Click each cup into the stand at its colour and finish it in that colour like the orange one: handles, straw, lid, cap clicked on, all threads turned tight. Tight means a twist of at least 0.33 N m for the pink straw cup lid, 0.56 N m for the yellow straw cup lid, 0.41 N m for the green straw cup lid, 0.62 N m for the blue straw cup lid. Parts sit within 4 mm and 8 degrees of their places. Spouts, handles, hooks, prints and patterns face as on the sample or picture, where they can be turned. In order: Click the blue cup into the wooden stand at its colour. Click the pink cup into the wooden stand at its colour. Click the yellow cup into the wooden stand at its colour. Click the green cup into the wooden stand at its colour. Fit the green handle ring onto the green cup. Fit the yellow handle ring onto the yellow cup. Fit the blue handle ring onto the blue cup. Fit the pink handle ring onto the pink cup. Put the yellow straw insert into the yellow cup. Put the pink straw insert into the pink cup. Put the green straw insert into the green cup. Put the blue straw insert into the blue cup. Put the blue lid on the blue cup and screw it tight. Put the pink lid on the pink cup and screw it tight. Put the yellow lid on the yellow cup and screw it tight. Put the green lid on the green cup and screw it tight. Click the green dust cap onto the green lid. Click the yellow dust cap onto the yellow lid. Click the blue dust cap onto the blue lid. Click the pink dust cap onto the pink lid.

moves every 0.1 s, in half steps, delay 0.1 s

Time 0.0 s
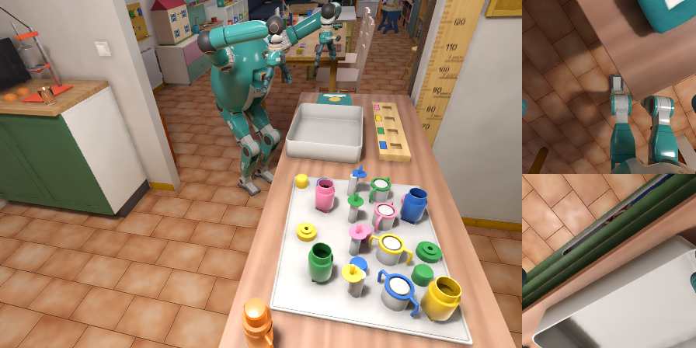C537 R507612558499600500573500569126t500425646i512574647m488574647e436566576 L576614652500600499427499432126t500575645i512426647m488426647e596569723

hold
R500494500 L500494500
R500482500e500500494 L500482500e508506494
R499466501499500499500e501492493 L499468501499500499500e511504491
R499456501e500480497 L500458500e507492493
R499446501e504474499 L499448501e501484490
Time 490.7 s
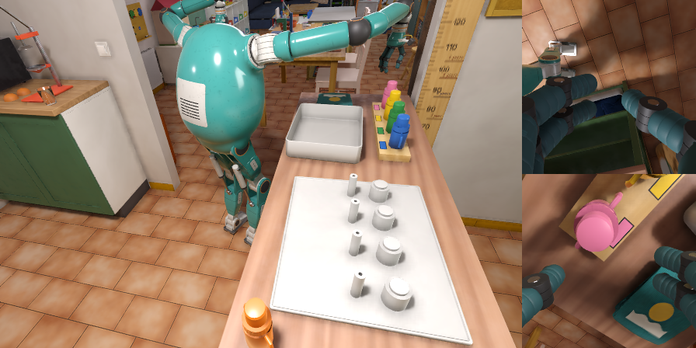C537 R633602576499600497414497450069t500456645i512543646m488543646e579555527 L438591690500600500556500583019t500519645i512483647m488483647e367555685

R468474509
R479486506
R489494501
hold
R500500500
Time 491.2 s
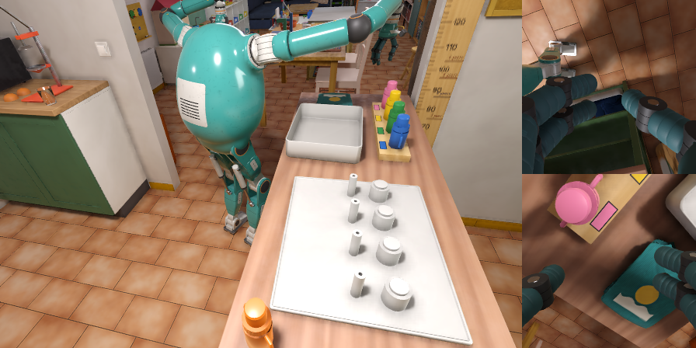C537 R627597577499600497414497450069t500456645i512543646m488543646e578553525 L438592690500600500556500583019t500519645i512483647m488483647e367555685

hold
hold
hold
hold
hold
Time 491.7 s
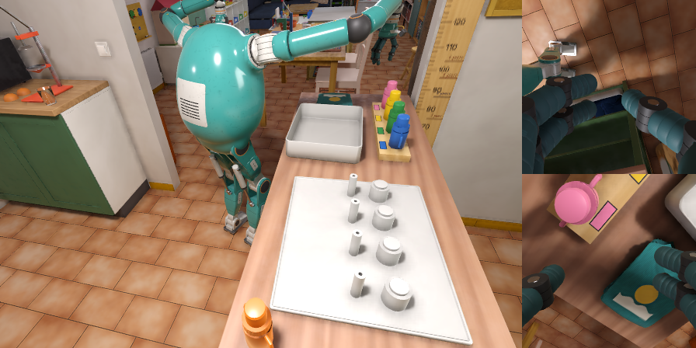C537 R627597578498600497414497450069t500456645i512543646m488543646e578553525 L438592690500600500556500583019t500519645i512483647m488483647e367555685

hold
hold
hold
hold
hold
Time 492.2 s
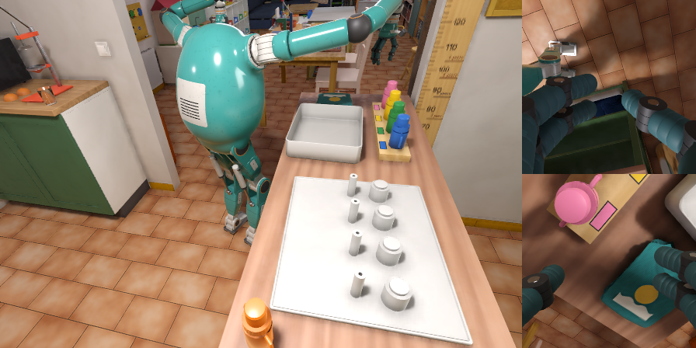C537 R627597578498600497414497450069t500456645i512543646m488543646e578553525 L438591690500600500556500583019t500519645i512483647m488483647e367555685

done
